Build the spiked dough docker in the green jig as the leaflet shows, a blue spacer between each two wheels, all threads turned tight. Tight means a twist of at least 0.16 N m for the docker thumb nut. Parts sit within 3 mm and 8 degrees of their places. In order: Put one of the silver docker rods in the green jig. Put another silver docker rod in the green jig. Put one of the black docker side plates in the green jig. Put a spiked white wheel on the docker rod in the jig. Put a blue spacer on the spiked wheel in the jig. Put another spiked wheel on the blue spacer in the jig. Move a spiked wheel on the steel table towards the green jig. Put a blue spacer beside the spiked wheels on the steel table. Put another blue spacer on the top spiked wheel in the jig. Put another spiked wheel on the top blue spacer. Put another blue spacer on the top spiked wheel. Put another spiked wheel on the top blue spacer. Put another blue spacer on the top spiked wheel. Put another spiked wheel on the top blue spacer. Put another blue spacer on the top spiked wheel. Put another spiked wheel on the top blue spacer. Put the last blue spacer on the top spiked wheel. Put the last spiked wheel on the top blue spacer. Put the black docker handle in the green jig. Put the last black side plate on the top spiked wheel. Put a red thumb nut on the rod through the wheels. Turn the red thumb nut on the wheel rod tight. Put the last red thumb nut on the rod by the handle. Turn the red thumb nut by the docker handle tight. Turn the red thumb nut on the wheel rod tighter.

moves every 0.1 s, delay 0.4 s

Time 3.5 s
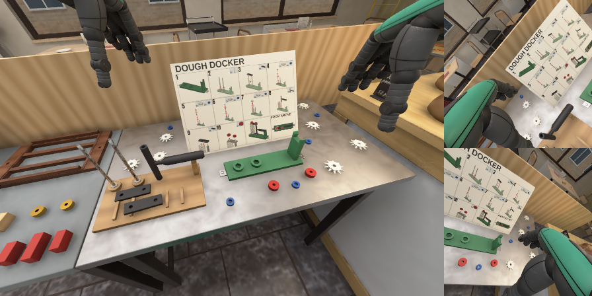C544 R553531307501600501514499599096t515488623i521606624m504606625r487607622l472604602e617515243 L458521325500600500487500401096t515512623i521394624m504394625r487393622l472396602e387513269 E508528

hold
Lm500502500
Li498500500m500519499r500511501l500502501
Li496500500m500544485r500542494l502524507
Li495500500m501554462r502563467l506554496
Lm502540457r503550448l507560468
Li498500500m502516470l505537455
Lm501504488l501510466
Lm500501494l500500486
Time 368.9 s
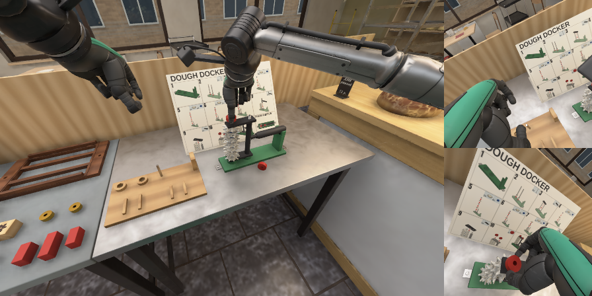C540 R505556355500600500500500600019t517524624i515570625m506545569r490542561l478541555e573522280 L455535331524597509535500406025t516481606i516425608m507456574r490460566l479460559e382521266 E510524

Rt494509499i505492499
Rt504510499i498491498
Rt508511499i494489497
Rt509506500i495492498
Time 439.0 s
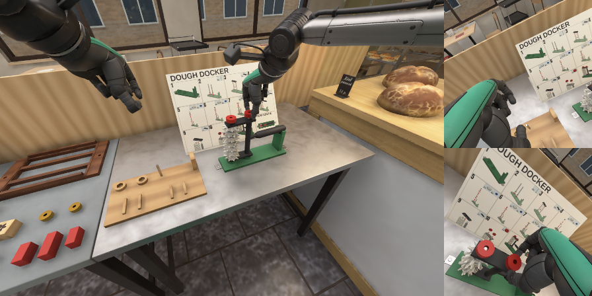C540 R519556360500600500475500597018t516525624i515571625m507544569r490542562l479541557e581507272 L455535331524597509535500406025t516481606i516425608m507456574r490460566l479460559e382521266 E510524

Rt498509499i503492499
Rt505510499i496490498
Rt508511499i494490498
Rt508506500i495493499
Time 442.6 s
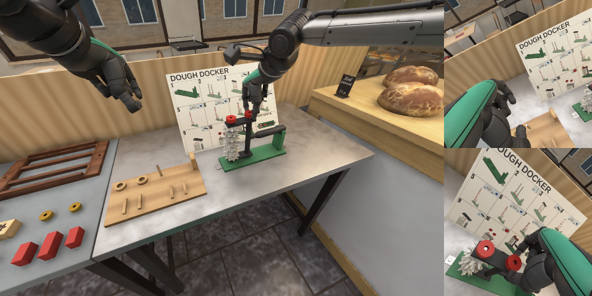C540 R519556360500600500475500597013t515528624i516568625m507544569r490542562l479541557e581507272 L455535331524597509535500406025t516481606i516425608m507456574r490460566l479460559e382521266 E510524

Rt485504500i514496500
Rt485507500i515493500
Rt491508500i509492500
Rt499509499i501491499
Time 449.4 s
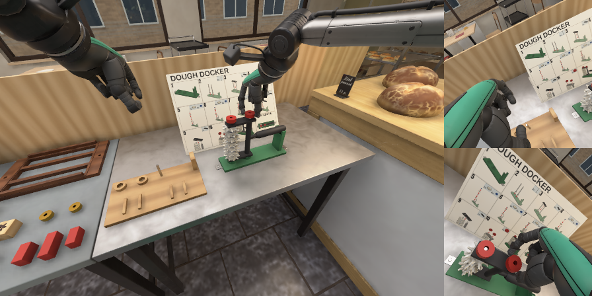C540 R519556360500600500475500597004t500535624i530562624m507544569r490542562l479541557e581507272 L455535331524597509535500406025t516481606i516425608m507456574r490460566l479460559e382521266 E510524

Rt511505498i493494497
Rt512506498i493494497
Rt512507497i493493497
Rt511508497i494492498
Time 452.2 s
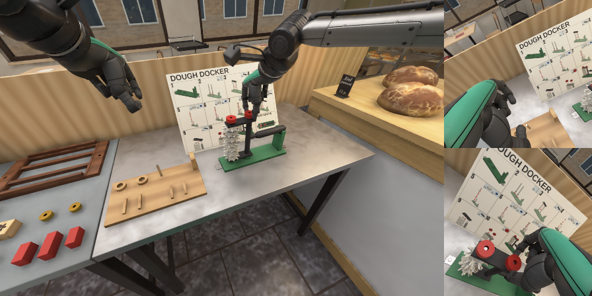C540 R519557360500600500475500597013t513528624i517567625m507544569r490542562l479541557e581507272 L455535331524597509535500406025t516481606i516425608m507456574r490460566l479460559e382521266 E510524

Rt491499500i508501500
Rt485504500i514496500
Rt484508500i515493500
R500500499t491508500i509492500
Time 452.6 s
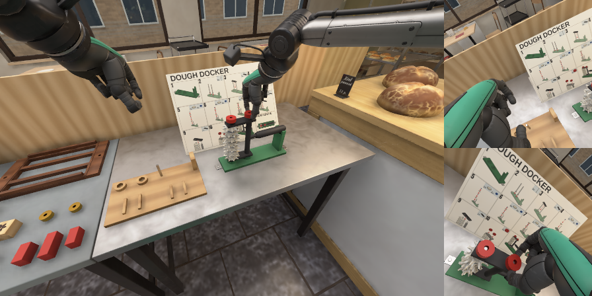C540 R519557360500600500475500597019t516524624i515571625m507544569r490542562l479541557e581507272 L455535331524597509535500406025t516481606i516425608m507456574r490460566l479460559e382521266 E510524

Rt499509500i501492499
Rt506510499i495490498
Rt508510499i494490498
Rt508505499i495493498
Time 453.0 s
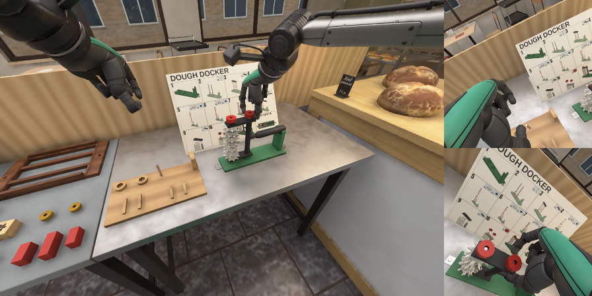C540 R519557360500600500475500597013t499528624i531567625m507544569r490542562l479541557e581507272 L455535331524597509535500406025t516481606i516425608m507456574r490460566l479460559e382521266 E510524

Rt509505500i496494498
Rt510504499i495494497
Rt510505499i494495498
Rt511505498i493495497
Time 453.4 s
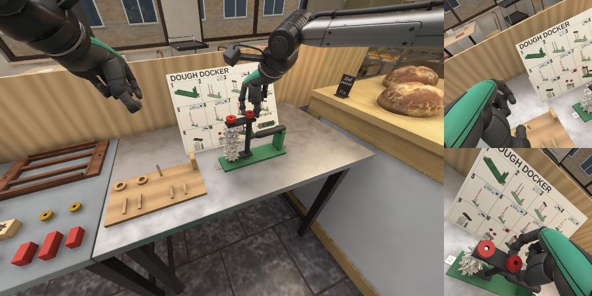C540 R519557360500600500475500597003t500535624i530562625m507544569r490542562l479541557e581507272 L455535331524597509535500406025t516481606i516425608m507456574r490460566l479460559e382521266 E510524

Rt511507498i492494498
Rt511508497i493493497
Rt510509497i494492498
Rt508510497
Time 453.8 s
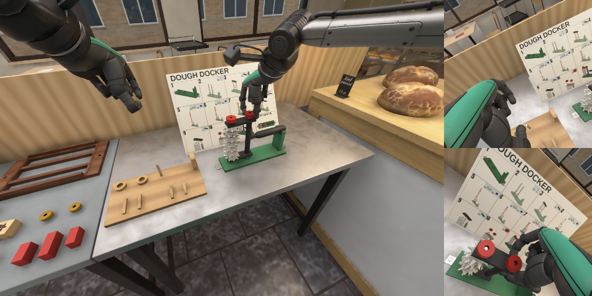C540 R519557360500600500475500597008t505531624i526564625m507544569r490542562l479541557e581507272 L455535331524597509535500406025t516481606i516425608m507456574r490460566l479460559e382521266 E510524

Rt503499500i498502500
Rt501495500i499505500
Rt500495500i501505500
Rt494497500i506502500
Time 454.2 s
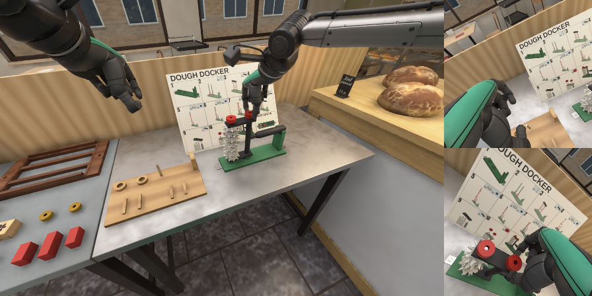C540 R519557360500600500475500597013t514528624i516567625m507544569r490542562l479541557e581507272 L455535331524597509535500407025t516481606i516425608m507456574r490460566l479460559e382521266 E510524

Rt487502500i512498500
Rt483506500i515494500
Rt488509500i512492500
Rt496509499i504492499
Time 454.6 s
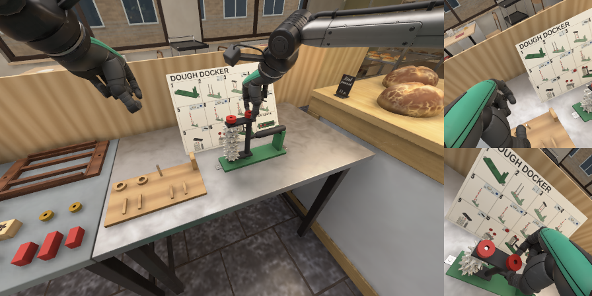C540 R519557360500600500475500597020t516524624i516572625m507544569r490542562l479541557e581507272 L455535331524597509535500406025t516481606i516425608m507456574r490460566l479460559e382521266 E510524

Rt504510499i497491498
Rt508510499i494490498
Rt508506500i495493499
Rt508505500
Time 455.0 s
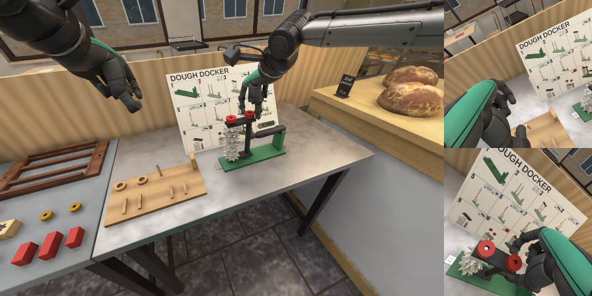C540 R519557360500600500475500597010t498530624i532565625m507544569r490542562l479541557e581507272 L455535331524597509535500406025t516481606i516425608m507456574r490460566l479460559e382521266 E510524

Rt509505499i495494498
Rt510505498i494494497
Rt511505498i493495497
Rt511506498i493494497
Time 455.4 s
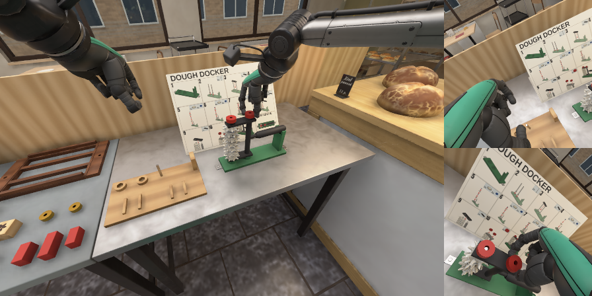C540 R519557360500600500475500597004t501535624i529562625m507544569r490542562l479541557e581507272 L455535331524597509535500406025t516481606i516425608m507456574r490460566l479460559e382521266 E510524

Rt511507498i493493498
Rt510509498i494492498
Rt509510497i495492498
Rt504499500i497501500
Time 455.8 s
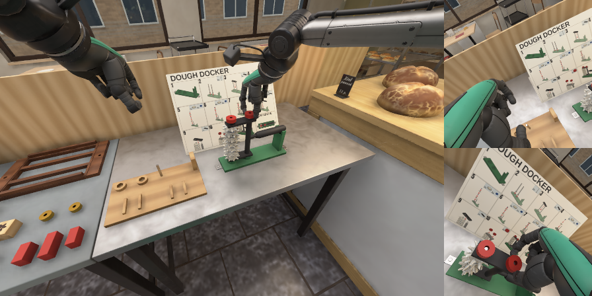C540 R519557360500600500475500597010t506530624i524565625m507544569r490542562l479541557e581507272 L455535331524597509535500406025t516481606i516425608m507456574r490460566l479460559e382521266 E510524

Rt502496500i499504500
Rt501495500i500505500
Rt497497500i503503500
R500500500t490500500i510500500
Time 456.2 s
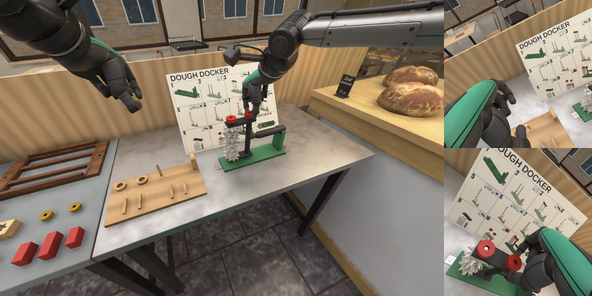C540 R519557360500600500475500597013t515528624i515568625m507544569r490542562l479541557e581507272 L455535331524597509535500406025t516481606i516425608m507456574r490460566l479460559e382521266 E510524

Rt485505500i515495500
Rt485508499i514493499
Rt492508499i507492499
Rt500509499i499491499
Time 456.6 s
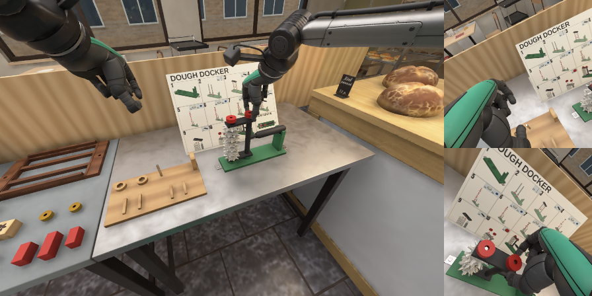C540 R519557360500600500475500597020t514524624i517572625m507544569r490542562l479541557e581507272 L455535331524597509535500406025t516481606i516425608m507456574r490460566l479460559e382521266 E510524

Rt507510499i495490498
Rt508510499i494490498
Rt508505500i495494498
Rt508505500
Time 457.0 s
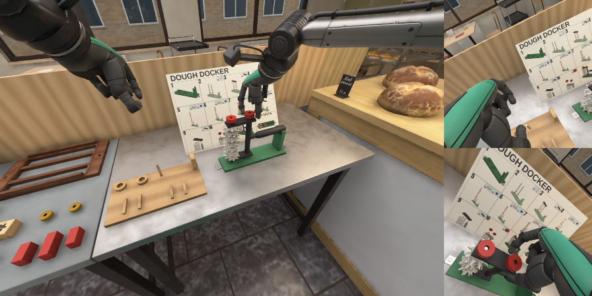C540 R519557360500600500475500597008t498532624i532564624m507544569r490542562l479541557e581507272 L455535331524597509535500406025t516481606i516425608m507456574r490460566l479460559e382521266 E510524

Rt510504499i495495498
Rt511505499i494495498
Rt512505498i493495498
Rt511506498i492494498
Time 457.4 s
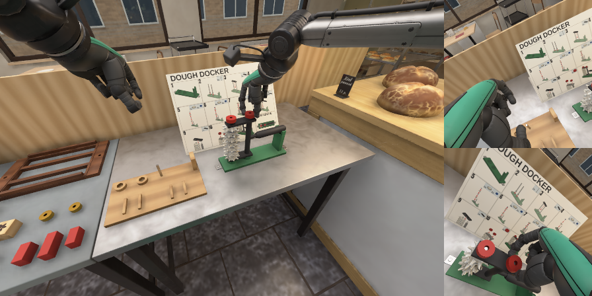C540 R519557360500600500475500597004t501534624i529562625m507544569r490542562l479541557e581507272 L455535331524597509535500406025t516481606i516425608m507456574r490460566l479460559e382521266 E510524

Rt511508497i493493497
Rt509509497i494492497
Rt507510497i497491498
Rt502498500i498503500
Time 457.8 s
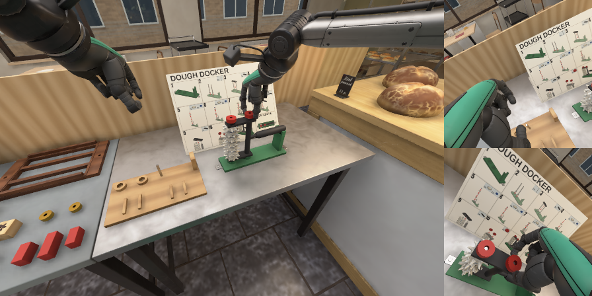C540 R519557360500600500475500597010t508530624i523566625m507544569r490542562l479541557e581507272 L455535331524597509535500406025t516481606i516425608m507456574r490460566l479460559e382521266 E510524

Rt501495500i500505500
Rt499495500i502505500
Rt493498500i507502500
Rt486503500i513497500
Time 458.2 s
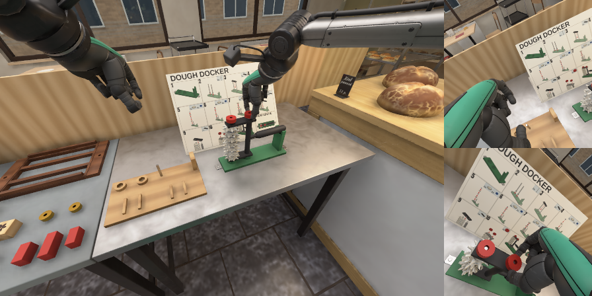C540 R519557360500600500475500597013t516528624i515568625m507544569r490542562l479541557e581507272 L455535331524597509535500406025t516481606i516425608m507456574r490460566l479460559e382521266 E510524

Rt484507500i515493500
Rt489508500i510492500
Rt498509499i503492499
Rt505510499i496490498
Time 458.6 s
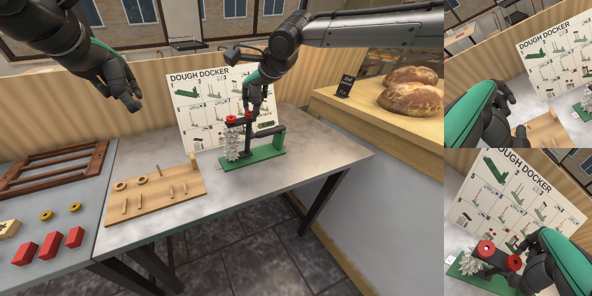C540 R519557360500600500475500597020t511524624i520572625m507544569r490542562l479541557e581507272 L455535331524597509535500406025t516481606i516425608m507456574r490460566l479460559e382521266 E510524

Rt508511499i494490498
Rt508506500i495493499
Rt508505500i495494498
Rt509504499i495494498
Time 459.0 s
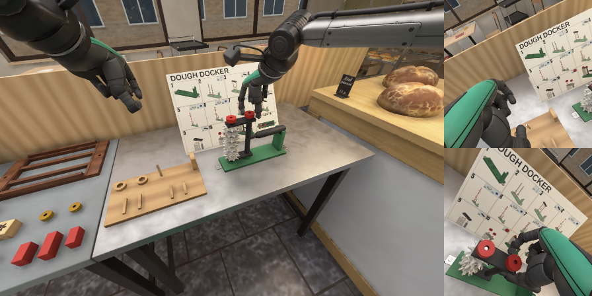C540 R519557360500600500475500597005t499533624i532563624m507544569r490542562l479541557e581507272 L455535331524597509535500406025t516481606i516425608m507456574r490460566l479460559e382521266 E510524

Rt510505498i494494497
Rt511505498i493494497
Rt511506498i492494497
Rt511508498i493493498
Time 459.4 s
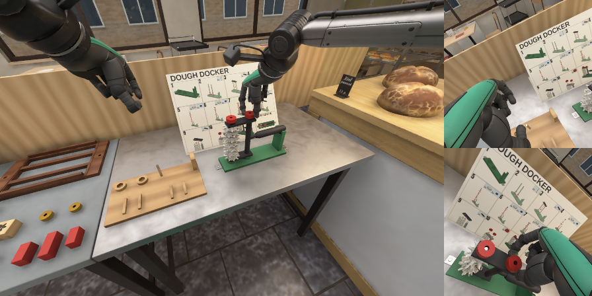C540 R519557360500600500475500597005t502534624i529562625m507544569r490542562l479541557e581507272 L455535331524597509535500406025t516481606i516425608m507456574r490460566l479460559e382521266 E510524

Rt510509498i494492498
Rt508510497
Rt503499500i497502500
Rt502496500i499504500
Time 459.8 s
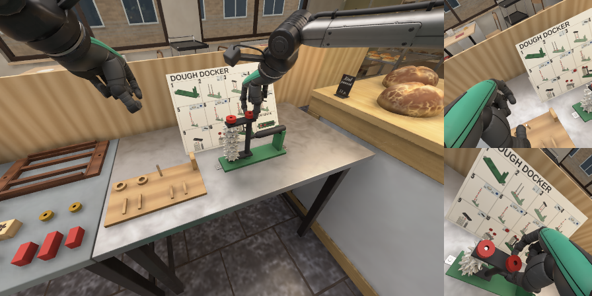C540 R519557360500600500475500597012t509529624i521566625m507544569r490542562l479541557e581507272 L455535331524597509535500406025t516481606i516425608m507456574r490460566l479460559e382521266 E510524

Rt501496500i500505500
Rt496497500i505503500
Rt488501500i511499500
Rt484505500i515495500
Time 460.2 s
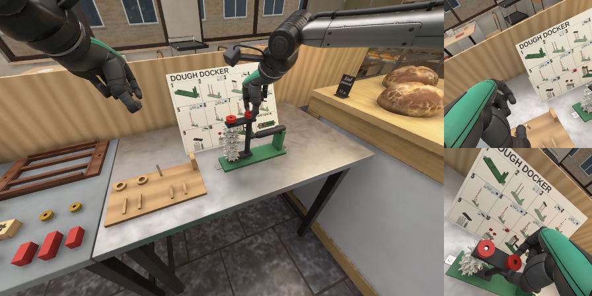C540 R519557360500600500475500597015t515527624i515569625m507544569r490542562l479541557e581507272 L455535331524597509535500406025t516481606i516425608m507456574r490460566l479460559e382521266 E510524

Rt486508499i513493499
Rt494508499i506492499
Rt502510499i498491499
Rt507511499i494489498
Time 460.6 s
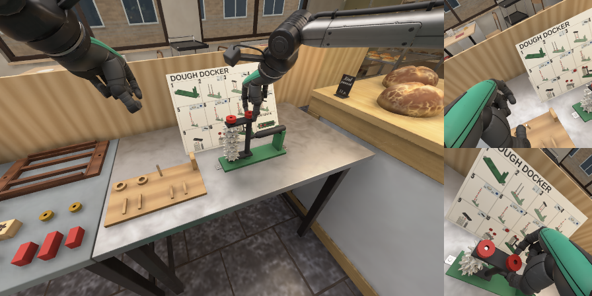C540 R519557360500600500475500597018t508525624i523571625m507544569r490542562l479541557e581507272 L455535331524597509535500406025t516481606i516425608m507456574r490460566l479460559e382521266 E510524

Rt509507500
Rt508505500i495494498
Rt509504499
Rt510505499i494495498
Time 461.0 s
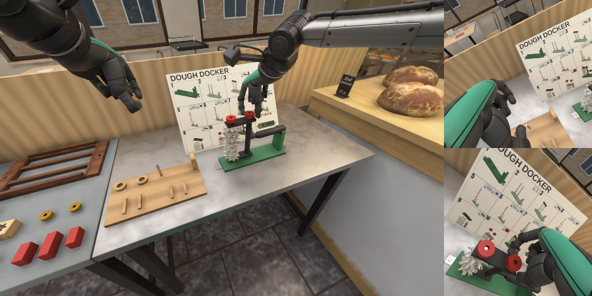C540 R519557360500600500475500597004t500535624i531562624m507544569r490542562l479541557e581507272 L455535331524597509535500406025t516481606i516425608m507456574r490460566l479460559e382521266 E510524

Rt510505498i493494497
Rt511506498i493494497
Rt511507498i493493498
Rt511508498i494493498
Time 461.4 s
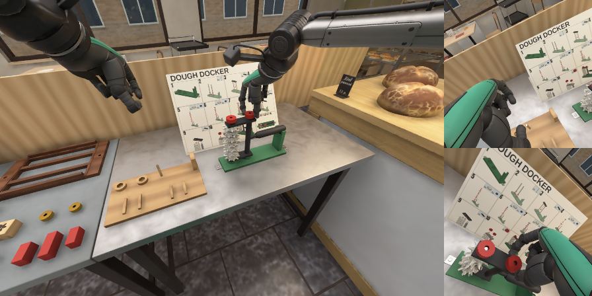C540 R519557360500600500475500597006t503533624i528563625m507544569r490542562l479541557e581507272 L455535331524597509535500406025t516481606i516425608m507456574r490460566l479460559e382521266 E510524

Rt509509497i495492498
Rt504499500i496501500
Rt502497500i498503500
Rt501496500i499505500
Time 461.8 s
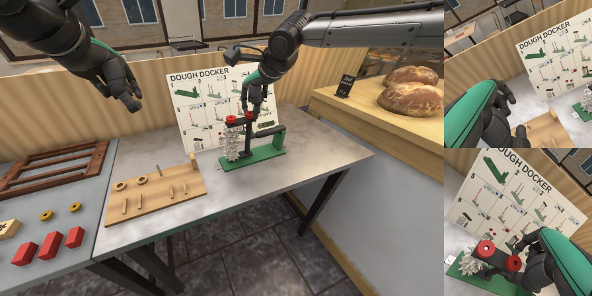C540 R519557360500600500475500597012t510529624i520567625m507544569r490542562l479541557e581507272 L455535331524597509535500406025t516481606i516425608m507456574r490460566l479460559e382521266 E510524

Rt498497500i502504500
Rt491499500i508501500
Rt485504500i514496500
Rt485507500i515493500
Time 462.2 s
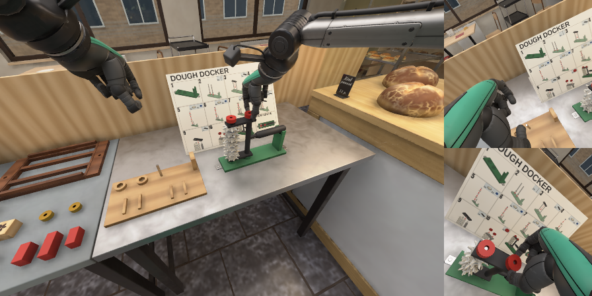C540 R519557360500600500475500597016t516526624i515570625m507544569r490542562l479541557e581507272 L455535331524597509535500406025t516481606i516425608m507456574r490460566l479460559e382521266 E510524

Rt491508499i509492499
Rt499509499i501492499
Rt506510499i496490498
Rt508510499i494490498
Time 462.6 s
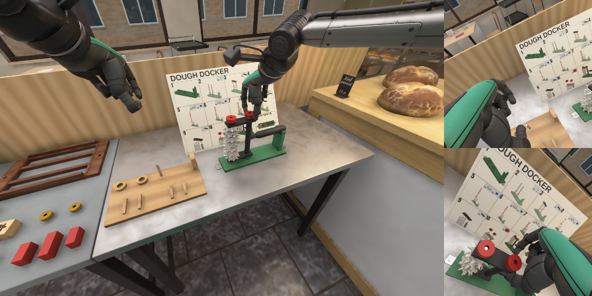C540 R519557360500600500475500597017t504526624i526570625m507544569r490542562l479541557e581507272 L455535331524597509535500406025t516481606i516425608m507456574r490460566l479460559e382521266 E510524

Rt508506500i495493499
Rt508505499i495494498
Rt509504499i494494497
Rt510505498i493494497
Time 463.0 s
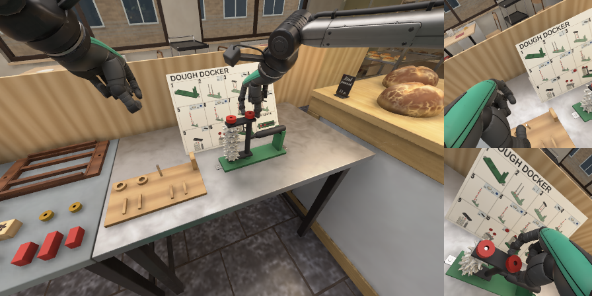C540 R519557360500600500475500597003t500535624i531561624m507544569r490542562l479541557e581507272 L455535331524597509535500406025t516481606i516425608m507456574r490460566l479460559e382521266 E510524

Rt511505498i493494497
Rt512506498i493494498
Rt512508498i494493498
Rt510509498i495492498
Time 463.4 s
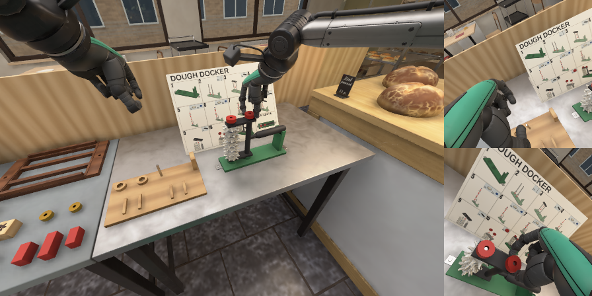C540 R519557360500600500475500597007t503532624i527563625m507544569r490542562l479541557e581507272 L455535331524597509535500406025t516481606i516425608m507456574r490460566l479460559e382521266 E510524

Rt508510497i497492498
Rt503498500i497503500
Rt502495500i499506500
Rt500495500i501505500
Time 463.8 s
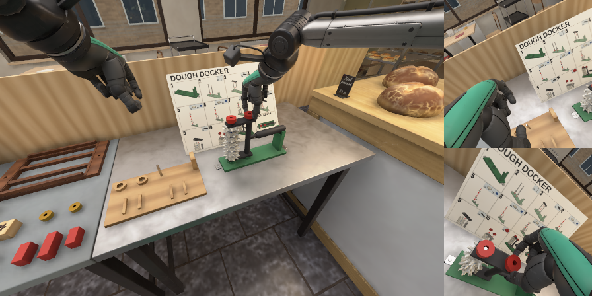C540 R519557360500600500475500597012t512529624i518566625m507544569r490542562l479541557e581507272 L455535331524597509535500406025t516481606i516425608m507456574r490460566l479460559e382521266 E510524

Rt494497500i506503500
R500500500t487502500i512498500
Rt484506500i515494500
Rt488508500i512492500
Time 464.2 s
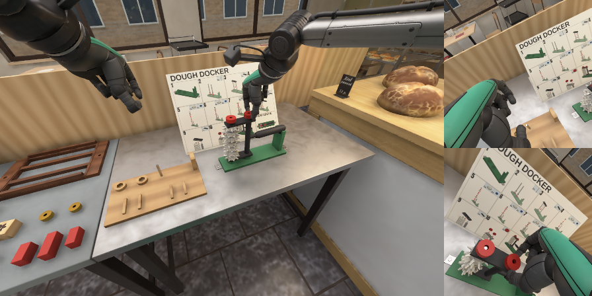C540 R519557360500600500475500597017t516526624i515571625m507544569r490542562l479541557e581507272 L455535331524597509535500406025t516481606i516425608m507456574r490460566l479460559e382521266 E510524

Rt496509499i504492499
Rt503510499i497491498
Rt508511499i494490498
Rt508506500
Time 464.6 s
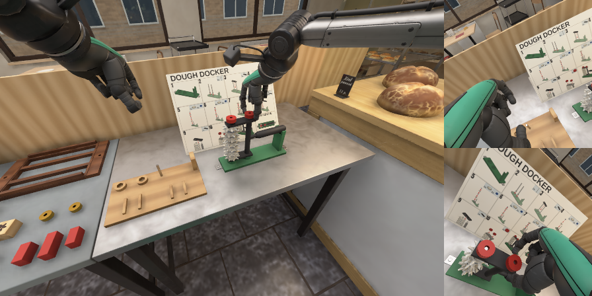C540 R519557360500600500475500597014t501527624i530568625m507544569r490542562l479541557e581507272 L455535331524597509535500406025t516481606i516425608m507456574r490460566l479460559e382521266 E510524

Rt508505500i495494499
Rt509505499i495494498
Rt510505498i494494497
Rt511505498i493494497
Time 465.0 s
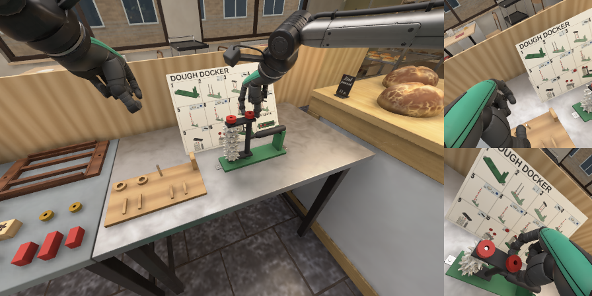C540 R519557360500600500475500597004t501535624i530562625m507544569r490542562l479541557e581507272 L455535331524597509535500406025t516481606i516425608m507456574r490460566l479460559e382521266 E510524

Rt511506498i492494497
Rt512507498i493493498
Ri494492498
Rt509510497i496492498
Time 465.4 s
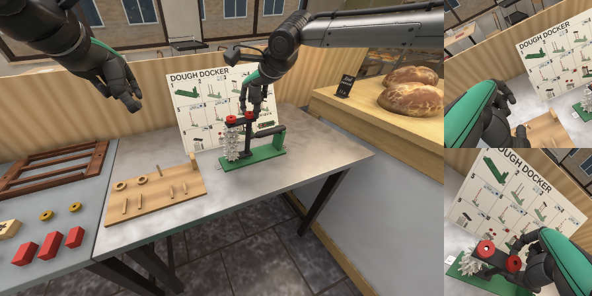C540 R519557360500600500475500597009t505531624i525565625m507544569r490542562l479541557e581507272 L455535331524597509535500406025t516481606i516425608m507456574r490460566l479460559e382521266 E510524

Rt504499500i497501500
Rt502496500i499504500
Rt501495500i500505500
Rt496497500i503504500
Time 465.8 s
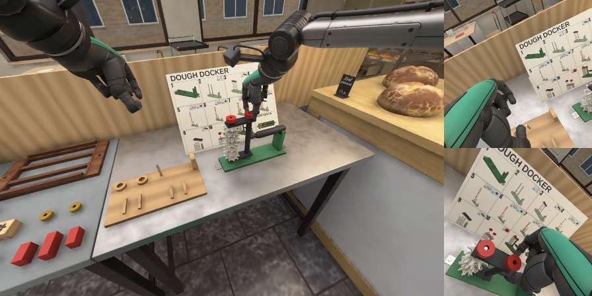C540 R519557360500600500475500597013t514528624i516567625m507544569r490542562l479541557e581507272 L455535331524597509535500406025t516481606i516425608m507456574r490460566l479460559e382521266 E510524

Rt490500500i510500500
Rt484505500i514496500
Rt485508500i514493500
Rt492509499i507492499
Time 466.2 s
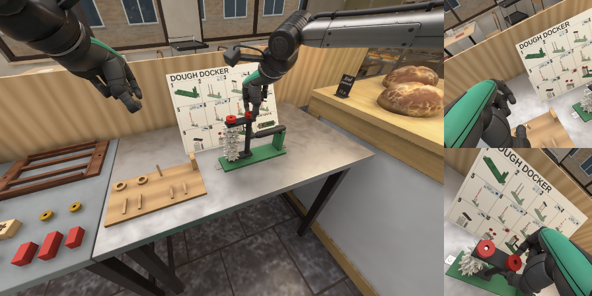C540 R519557360500600500475500597020t515524624i516572625m507544569r490542562l479541557e581507272 L455535331524597509535500406025t516481606i516425608m507456574r490460566l479460559e382521266 E510524

R500500499t501510499i500491499
Rt507510499i495490498
Rt508509499i494490498
Rt508505499i495493498
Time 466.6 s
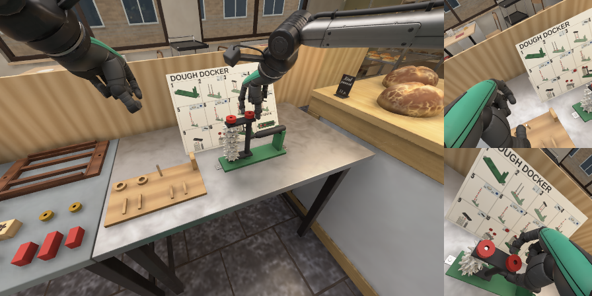C540 R519557360500600500475500597010t498530624i532565625m507544569r490542562l479541557e581507272 L455535331524597509535500406025t516481606i516425608m507456574r490460566l479460559e382521266 E510524

Rt509504499i495494498
Rt510504499i495495498
Rt511505499i494495498
Rt511506498i493495497
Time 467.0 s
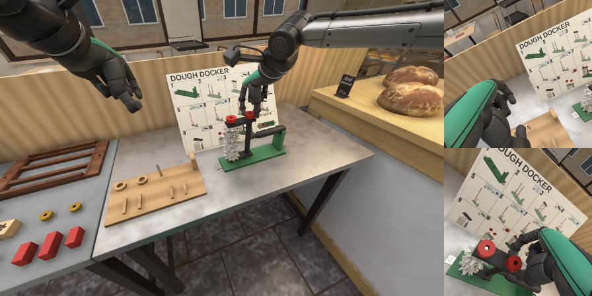C540 R519557360500600500475500597003t501535624i529562625m507544569r490542562l479541557e581507272 L455535331524597509535500406025t516481606i516425608m507456574r490460566l479460559e382521266 E510524

Rt511507498i492494498
Rt511508497i493493497
Rt510509498i495492498
Rt507510497i497491498
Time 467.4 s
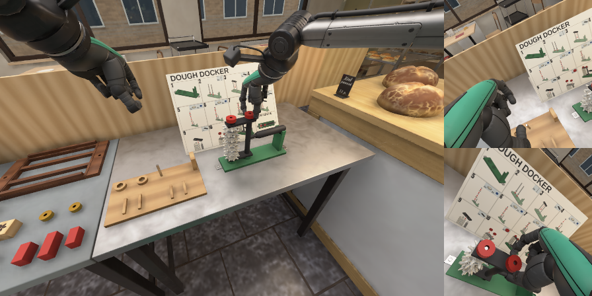C540 R519557360500600500475500597010t506530624i524565625m507544569r490542562l479541557e581507272 L455535331524597509535500406025t516481606i516425608m507456574r490460566l479460559e382521266 E510524

Rt502498500i498503500
Rt501495500i499505500
Rt499495500i502505500
Rt493498500i508502500
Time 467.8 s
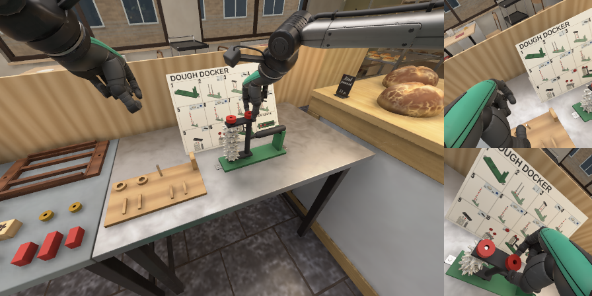C540 R519557360500600500475500597013t515528624i515567625m507544569r490542562l479541557e581507272 L455535331524597509535500406025t516481606i516425608m507456574r490460566l479460559e382521266 E510524

Rt486503500i513497500
Rt484507500i515493500
Rt489508500i510492500
Rt497509499i502492499
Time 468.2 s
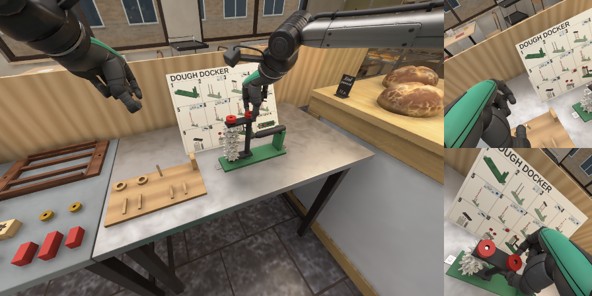C540 R519557360500600500475500597020t514524624i518572625m507544569r490542562l479541557e581507272 L455535331524597509535500406025t516481606i516425608m507456574r490460566l479460559e382521266 E510524

Rt505510499i496491498
Rt508510499i494490498
Rt508506500i495493499
Rt508505499i495494498
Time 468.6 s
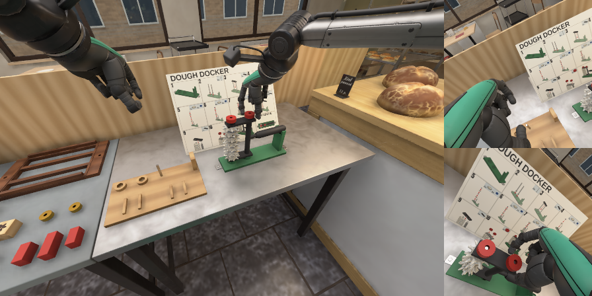C540 R519557360500600500475500597007t498532624i532564625m507544569r490542562l479541557e581507272 L455535331524597509535500406025t516481606i516425608m507456574r490460566l479460559e382521266 E510524

Rt509504499i495494497
Rt510505498i494495497
Rt511505498i493495497
Rt512506498i493494498
